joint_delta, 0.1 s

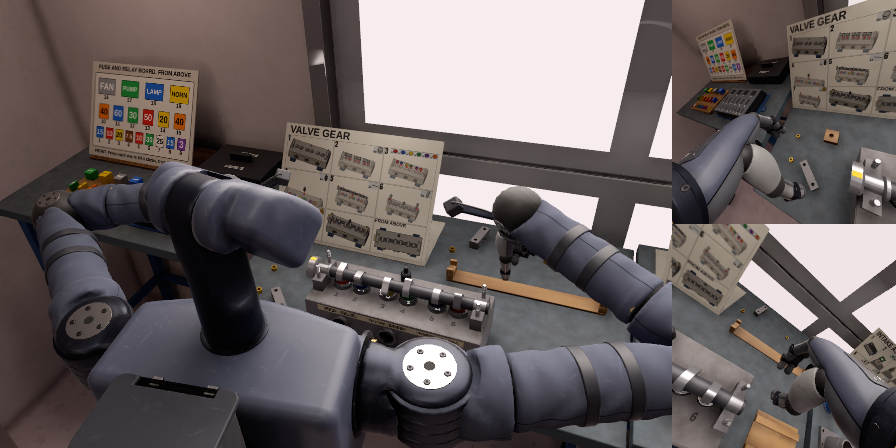R joints 93 78 -78 128 68 -83 61, 467 -325 201, 1 0 -100, 98 -19 1, 31, tips 15 24 124, 23 70 125, 6 70 125, -10 40 66, -22 39 59. L joints 97 48 -86 129 60 -98 116, 488 162 195, 14 -20 -97, -83 -55 0, 84, tips 15 3 124, 23 -96 126, 6 -96 125, -10 -40 66, -21 -39 60. Torso joints 621. Base. Camera -350 -263 874, 78 25 -58, 25 -97 -8

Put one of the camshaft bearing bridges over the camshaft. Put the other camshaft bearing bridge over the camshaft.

R475450491438467526516535t500479500i500520500m500520500r500500500l500500499 L491501497502490503502501t500500500i500500500m500500500r500500500l501500500
